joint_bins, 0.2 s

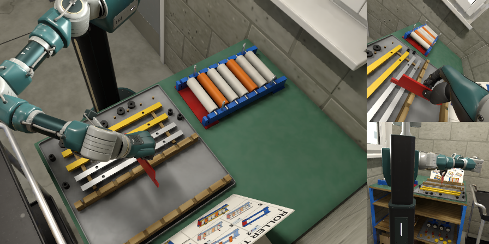R joints 72 85 -67 98 119 -74 -58, 451 -359 139, 0 -1 -100, 39 92 -1, 0, tips 14 39 124, 24 53 126, 6 54 125, -10 42 56, -22 41 51. Torso joints 637. Base. Camera 746 -657 1013, -25 45 -86, 83 55 5

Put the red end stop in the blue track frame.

145 123 111 151 121 143 154 1 128 128 128 128 128 128 128 128 128 128 128 128 128 128 128 127 128 128 128
